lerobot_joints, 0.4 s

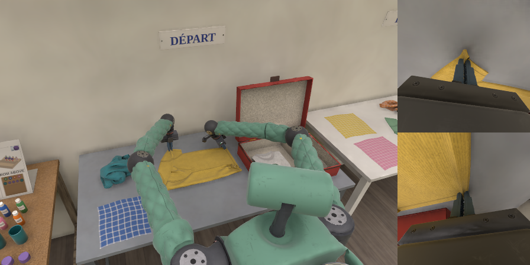R joints 87 28 -103 74 -109 96 -43, 940 -245 17, 0 -47 -88, 100 0 0, 4. L joints 88 11 -107 43 -75 82 -150, 1030 95 15, -12 0 -99, 0 -100 0, 3. Torso joints 621. Base. Camera -269 357 1192, 74 -26 -62, -32 -95 1
{"right_j1.pos": 86.8, "right_j2.pos": 28.2, "right_j3.pos": -102.7, "right_j4.pos": 73.6, "right_j5.pos": -108.6, "right_j6.pos": 95.6, "right_j7.pos": -42.7, "right_grip.pos": 4, "left_j1.pos": 88.0, "left_j2.pos": 11.5, "left_j3.pos": -107.0, "left_j4.pos": 43.4, "left_j5.pos": -75.0, "left_j6.pos": 82.1, "left_j7.pos": -149.9, "left_grip.pos": 3, "t1.pos": 621.3, "forward.pos": 0.0, "left.pos": 0.0, "turn_left.pos": 0.0}

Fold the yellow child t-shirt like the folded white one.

{"right_j1.pos": 86.6, "right_j2.pos": 28.3, "right_j3.pos": -102.8, "right_j4.pos": 73.9, "right_j5.pos": -108.6, "right_j6.pos": 95.6, "right_j7.pos": -42.5, "right_grip.pos": 5, "left_j1.pos": 88.0, "left_j2.pos": 11.2, "left_j3.pos": -107.2, "left_j4.pos": 43.2, "left_j5.pos": -75.2, "left_j6.pos": 82.2, "left_j7.pos": -149.8, "left_grip.pos": 0, "t1.pos": 620.9, "forward.pos": 0.0, "left.pos": 0.0, "turn_left.pos": 0.0}
